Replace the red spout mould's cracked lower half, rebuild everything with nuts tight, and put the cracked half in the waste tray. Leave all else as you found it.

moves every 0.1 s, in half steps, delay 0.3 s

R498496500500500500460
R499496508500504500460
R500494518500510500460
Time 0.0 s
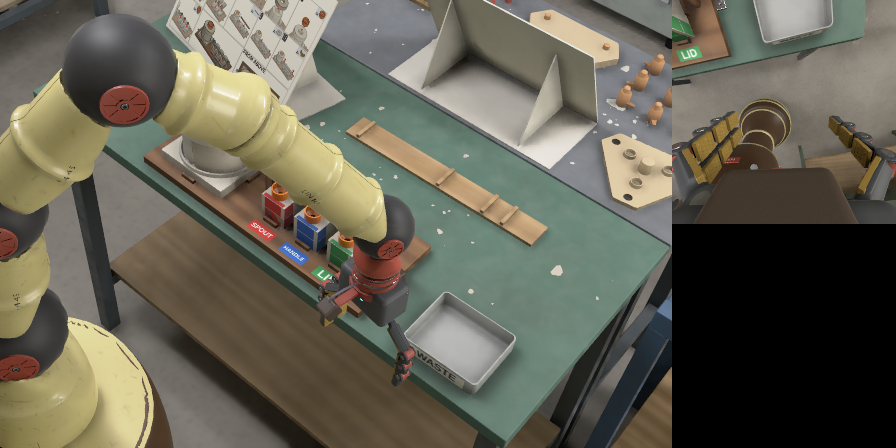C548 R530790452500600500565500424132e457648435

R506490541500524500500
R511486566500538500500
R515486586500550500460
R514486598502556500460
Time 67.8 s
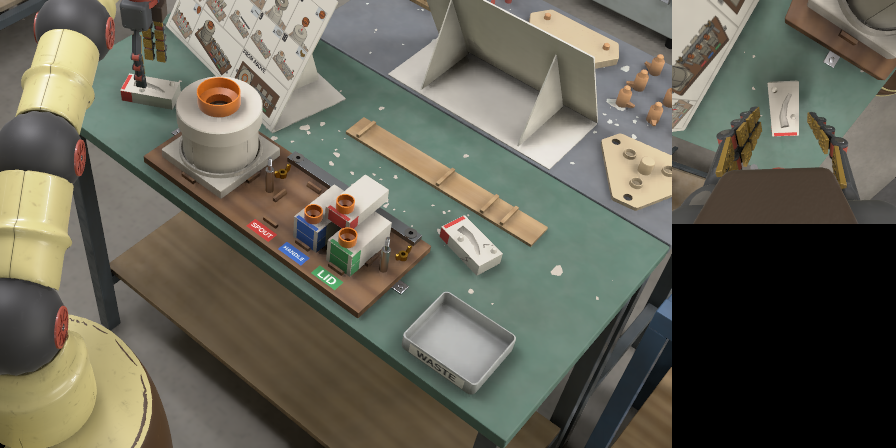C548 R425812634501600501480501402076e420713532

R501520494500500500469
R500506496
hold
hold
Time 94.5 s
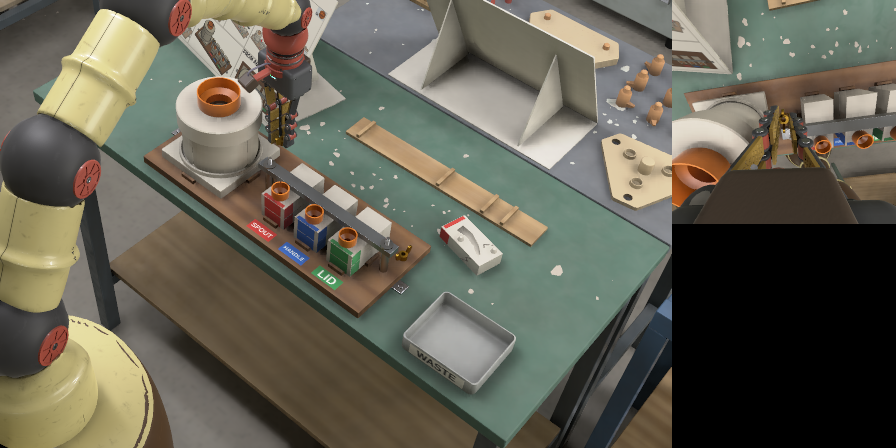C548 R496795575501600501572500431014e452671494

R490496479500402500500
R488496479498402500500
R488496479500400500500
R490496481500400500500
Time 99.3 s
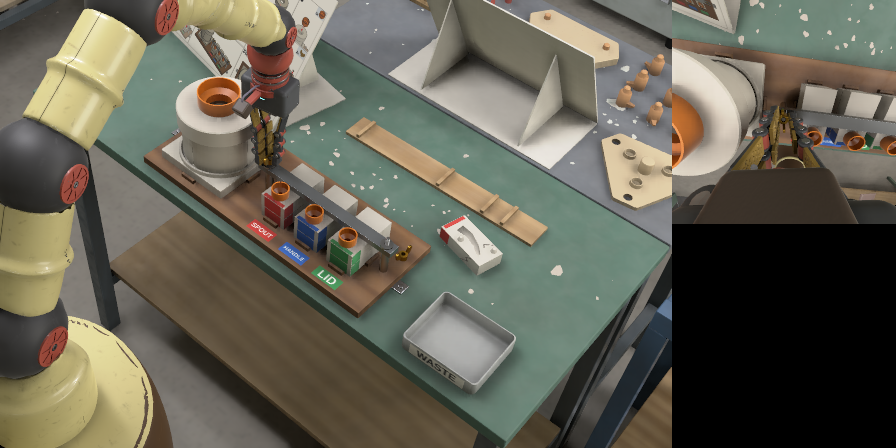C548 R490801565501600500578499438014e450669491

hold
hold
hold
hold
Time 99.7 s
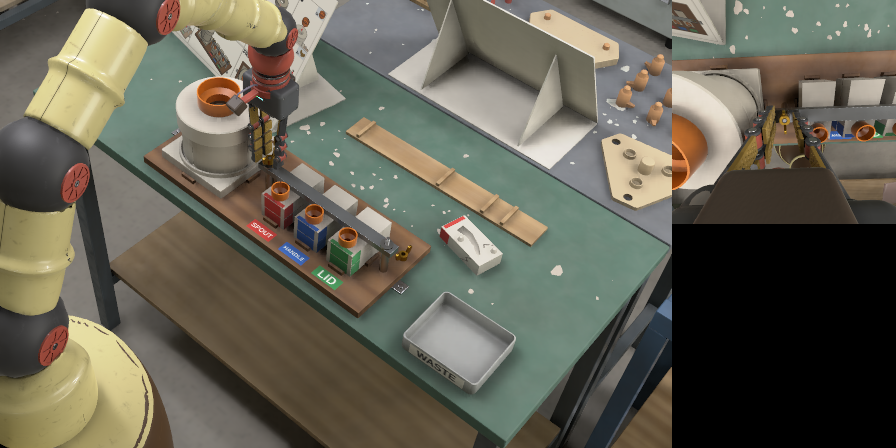C548 R490801566500600501576500435025e450668491

hold
hold
R500470496
R505448492500500500475
R527456475507500507500
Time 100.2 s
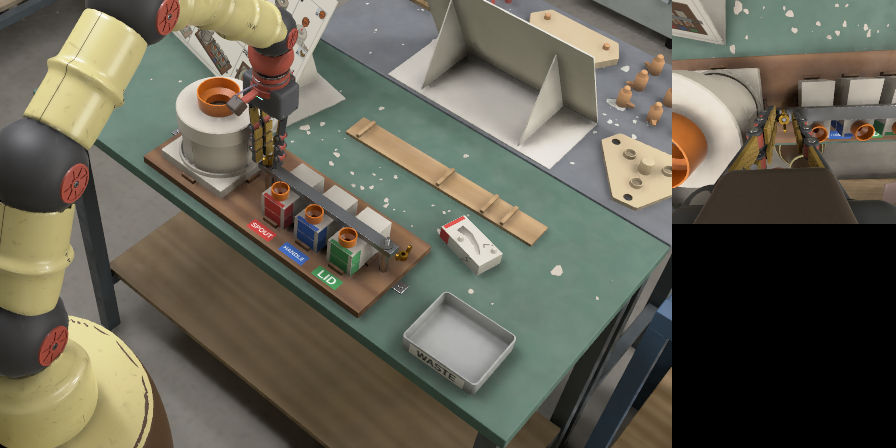C548 R490801565500600501576500435025e450668491

R545488454511500513500
R540514464509502511500
R512530481
R468528475
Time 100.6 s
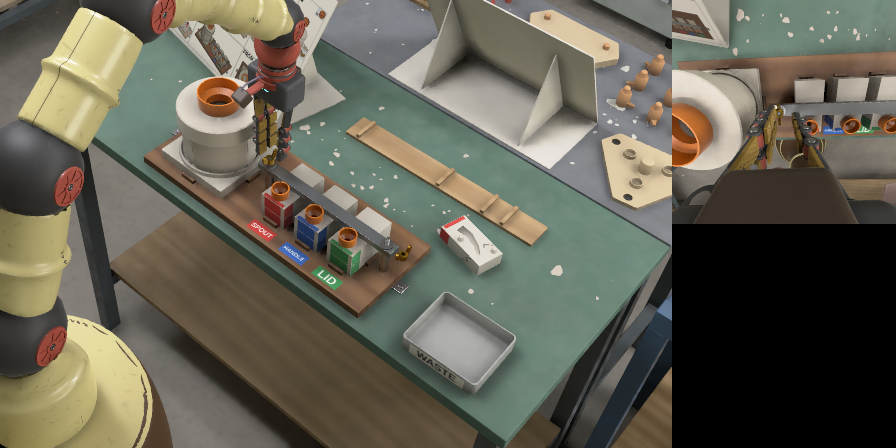C548 R495794561496600505576506435021e452665484

R438514461
R431498489
R442496534
R472498575
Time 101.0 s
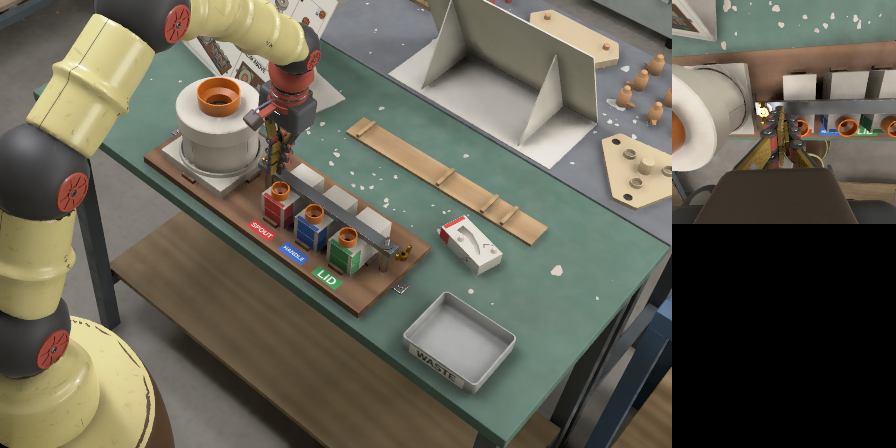C548 R491800555494600506575509435000e451664482

R507500587
R547498569
R575496534
R581494490
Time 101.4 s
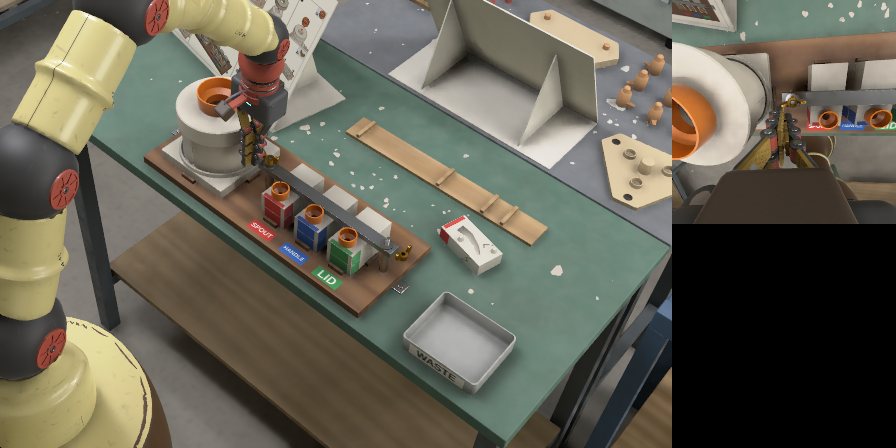C548 R486800570494600505575508434000e449668490

R563494456
R514494439
R469496434
R443498432
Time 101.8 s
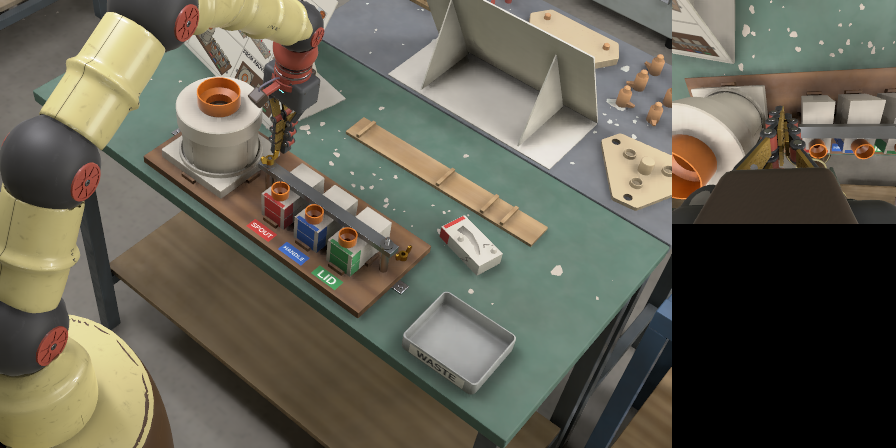C548 R499800569493600506575509434000e457672491

R440498439
R444496482
R447498529
R471500569
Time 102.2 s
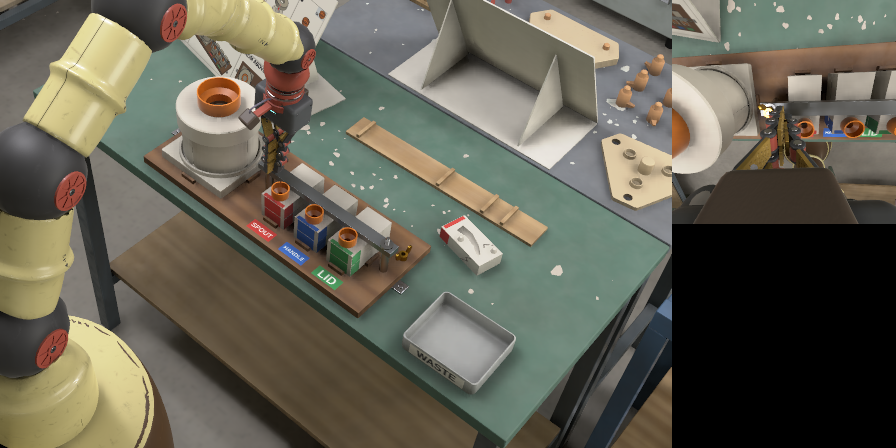C548 R490800556494600507575509434000e451664483

R501500585
R545498569
R575496536
R581492492
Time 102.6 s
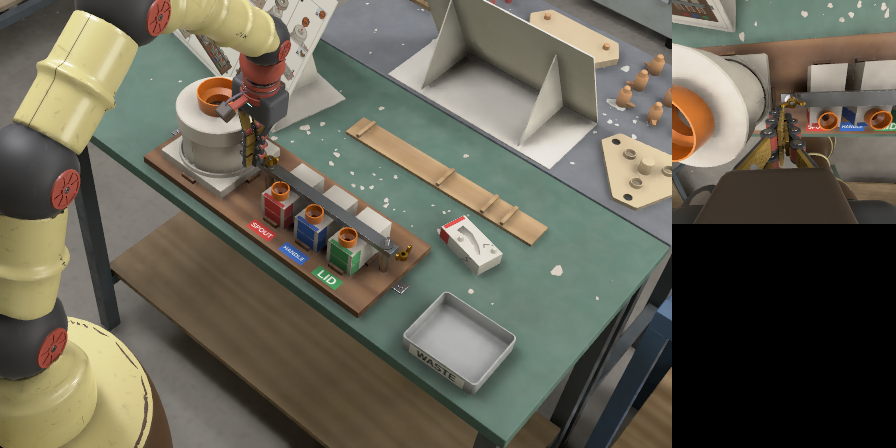C548 R484800568494600506575508434000e449668490

R565494457
R516494439
R469496434
R443496434
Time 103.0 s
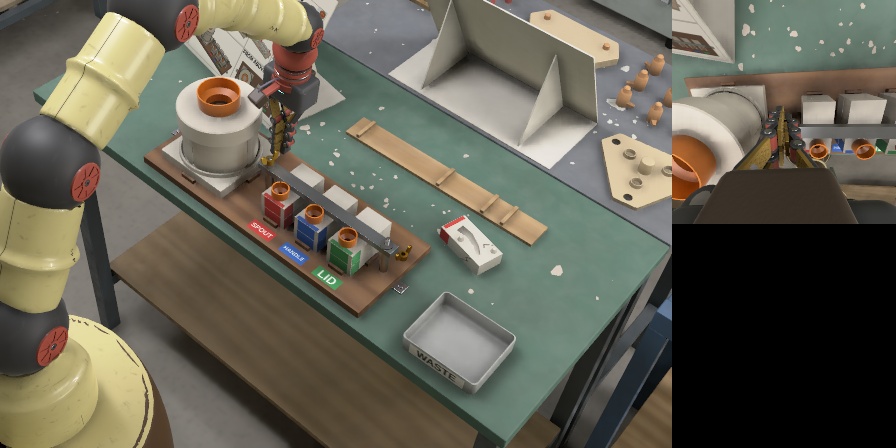C548 R499800569493600506575509434000e457672491

R440498439
R442498482
R447500531
R470498571
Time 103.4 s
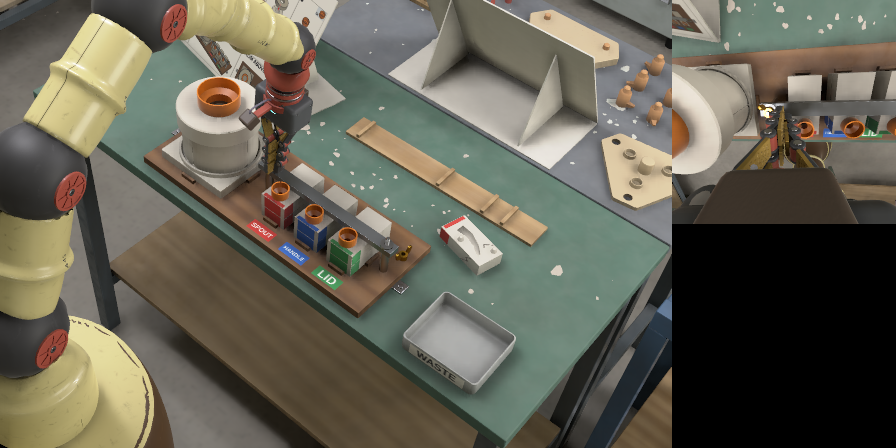C548 R490800556495600507575509434000e451664483

R503498585
R545496567
R575496534
R581494492
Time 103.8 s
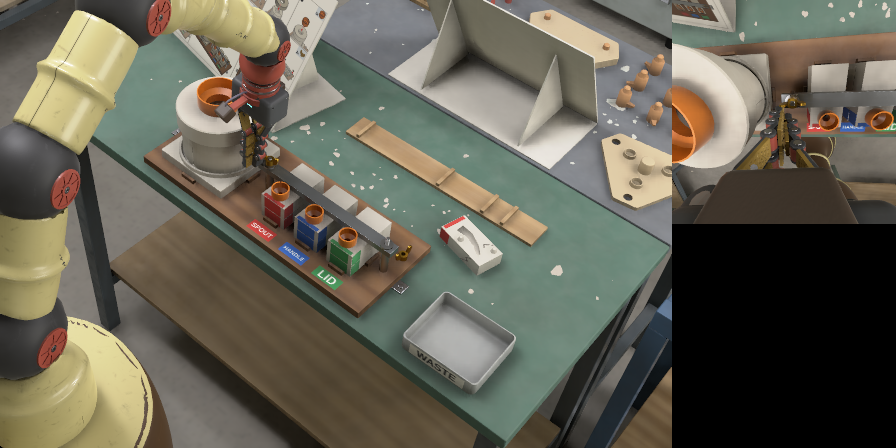C548 R485801570494600505575508434000e449668490

R565496457
R514494439
R467494434
R441498433
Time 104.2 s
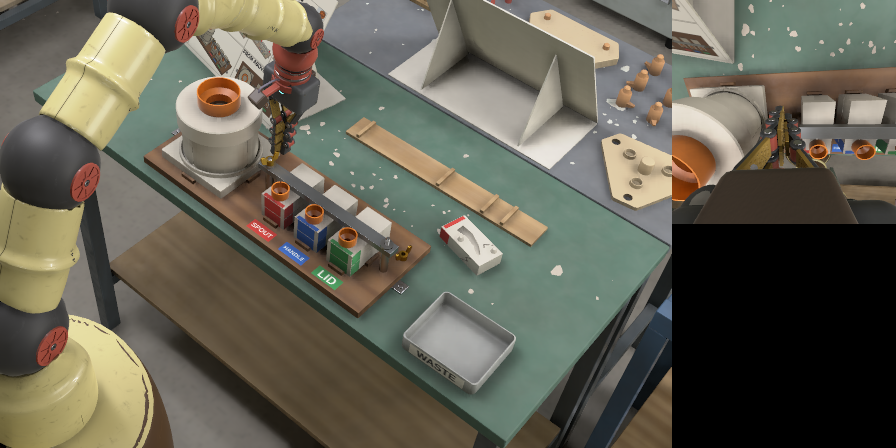C548 R500801567494600506575509434000e457672491

R440498441
R444498482
R449498529
R473500568
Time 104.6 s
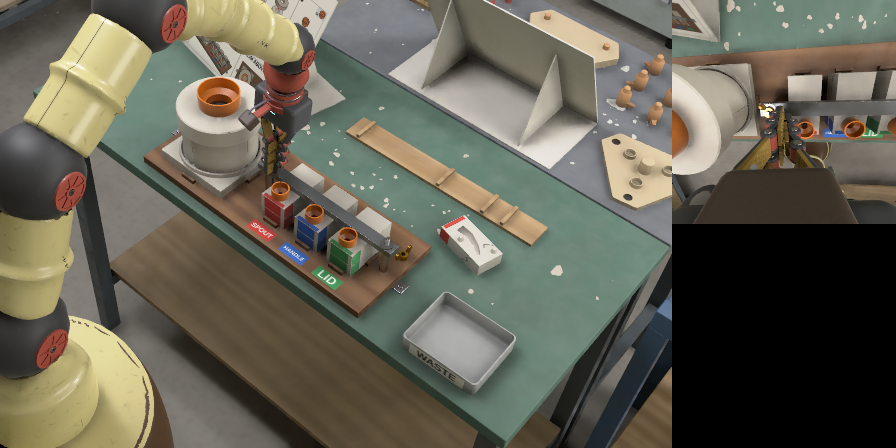C548 R489800555495600507575509434000e451664483

R500496578
R513474552498498498500
R513454511498498496532
R520458478497488492500
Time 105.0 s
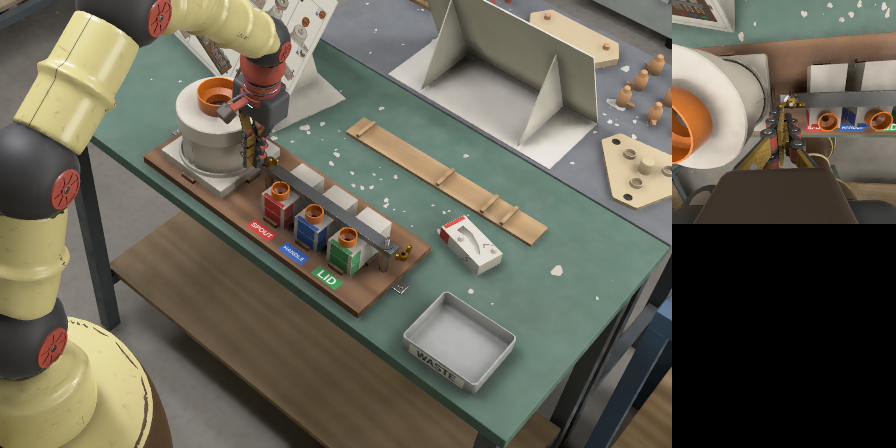C548 R485800569494600505575508434000e449668490

R530480465493478489500
R523498476495468491500
R509500495498466496500
R500500500498476500500
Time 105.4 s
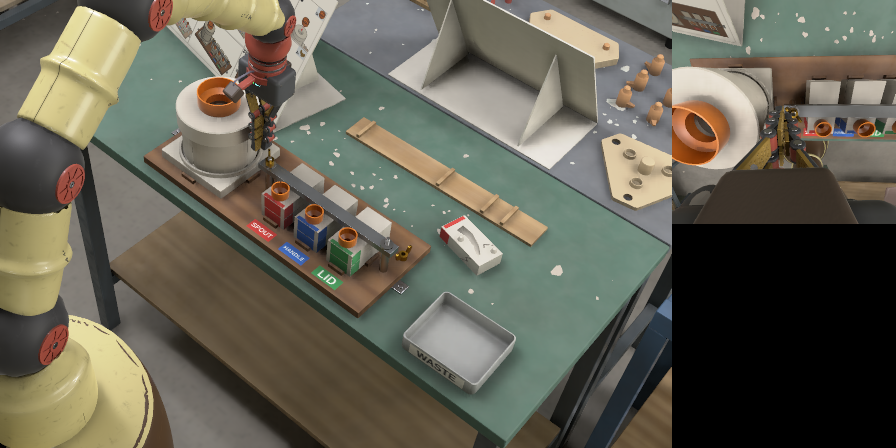C548 R490794565500600501582501443005e449666488

R498496498
Re505498511
hold
hold
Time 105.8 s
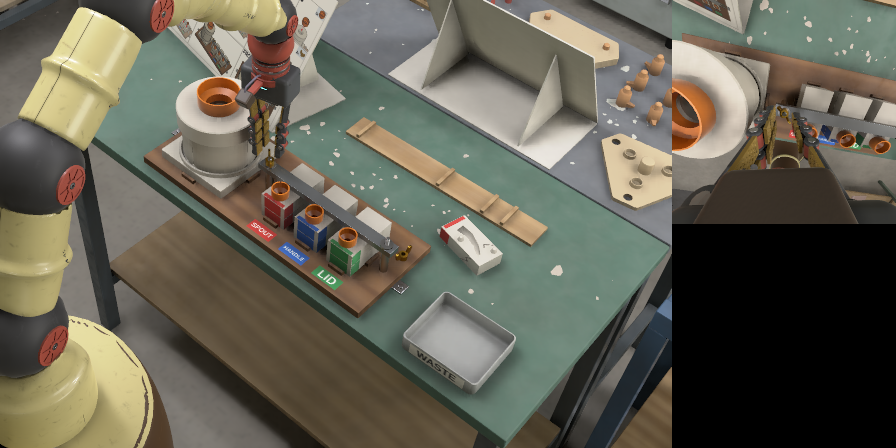C548 R490795566500600500589500455032e449666489

R500500498500488500500
R500500498500474500500
R500502496500456500500
R500504496500444500500
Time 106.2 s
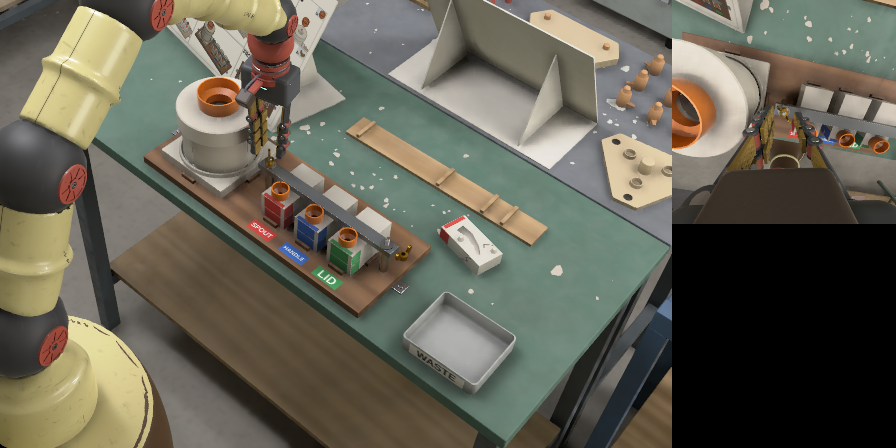C548 R490795565500600500591500458032e449666489

R498512496500454500500
R498518498502474500500
R498522498
R500520496500498500476
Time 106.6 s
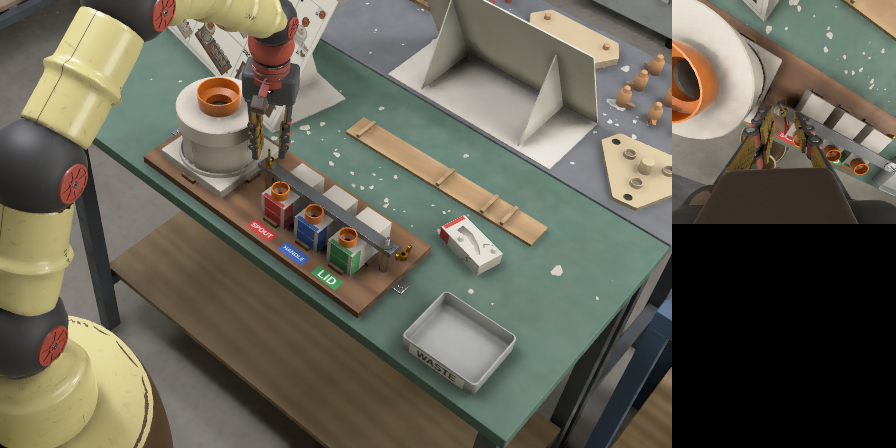C548 R490797565500600500600500493032e449667490

R500510496
R500500498
R500496498
hold
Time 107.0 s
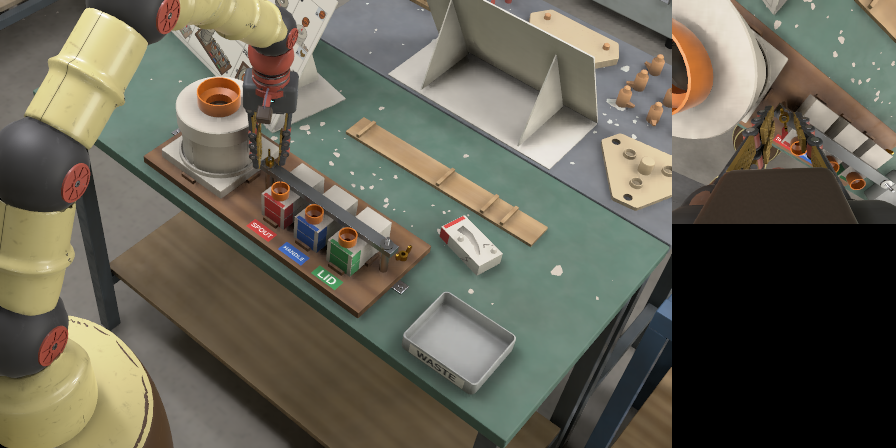C548 R490801565500600500600500495031e450669491

hold
hold
hold
hold
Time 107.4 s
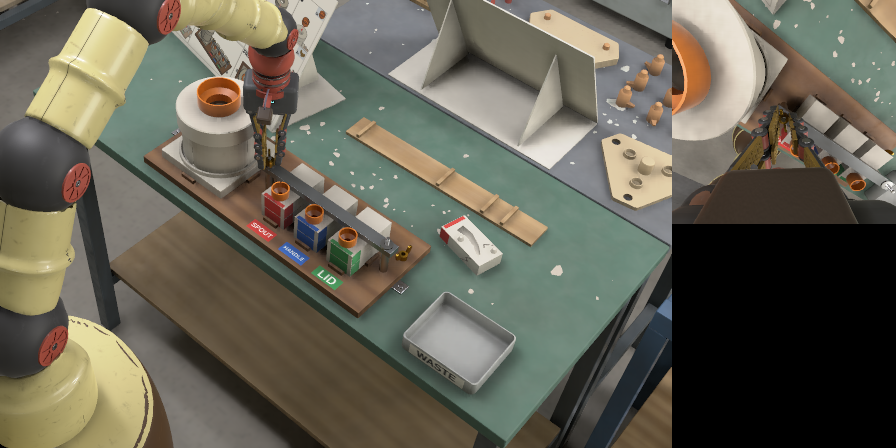C548 R490801565500600500600500495015e450669491

hold
R498496498500508500500
R498496498500546500500
R498496498500586500500
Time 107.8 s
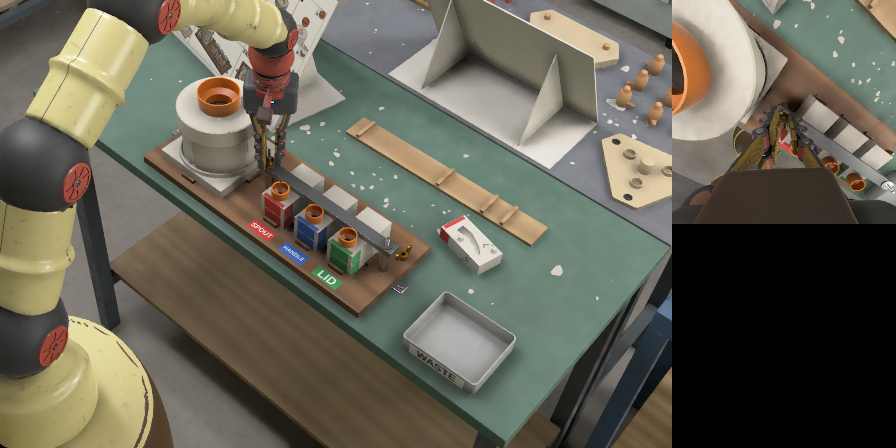C548 R490801565500600500600500495014e450669491

R498496498502606500500
R498496498502612500500
R500496498500612500500
R500496498500612500500
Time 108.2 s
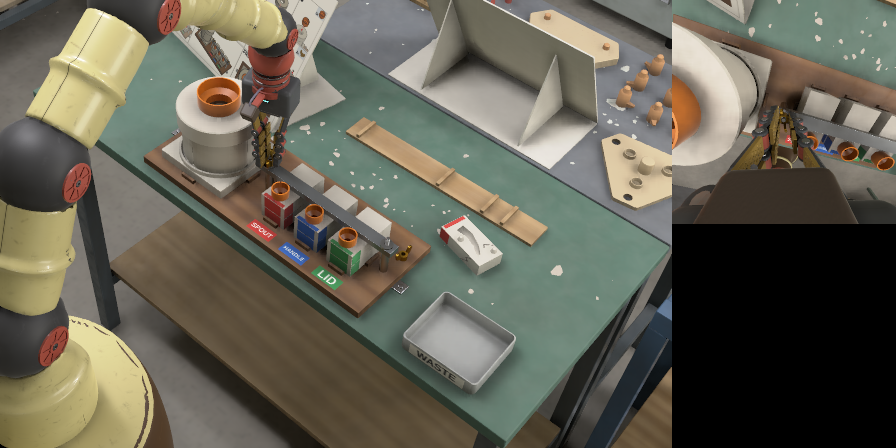C548 R490801565500600500584500446014e450669491

R500496498502612500500
R500496498502612500500
R500496498502612500500
R500496498502610500500
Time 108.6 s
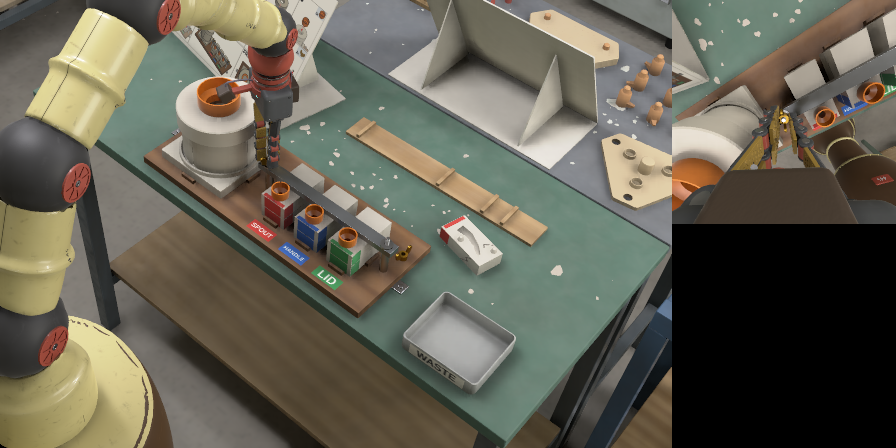C548 R490802565500600500507500400014e450669491

R500496498502610500500
R500496498502612500500
R500496498500612500500
R500496498500604500500
